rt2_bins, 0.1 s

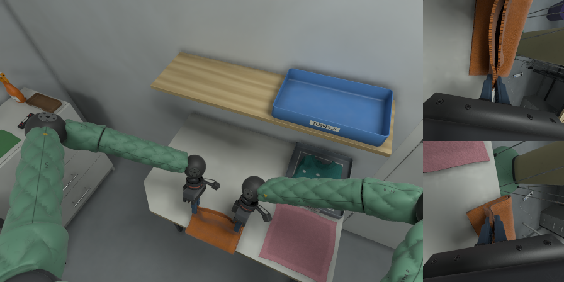R 529 23 69, -43 12 -89, -90 0 44, 6. L 528 208 70, -43 -12 -89, -90 1 43, 7. Base. Camera 210 -90 1072, 53 31 -79, 42 -90 -7

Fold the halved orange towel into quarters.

0 129 128 124 128 130 128 239 129 128 124 128 130 128 242 128 128 128
